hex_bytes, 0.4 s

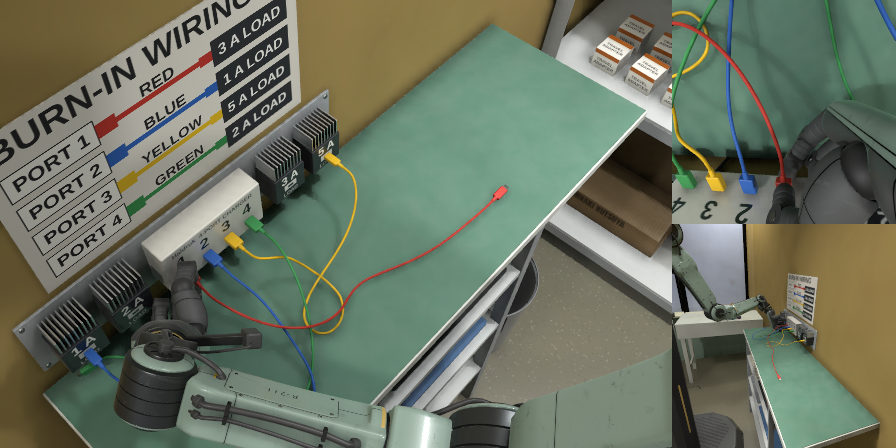R -190 843 498, -10 10 99, -8 99 -11, 0, tips 23 45 128, 26 67 131, 8 54 75, -14 52 68. Base. Camera 928, 0 82 57, 100 0 0

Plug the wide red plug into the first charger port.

81280E7EA800800800FF9800800800800800800800800800800800800800800800
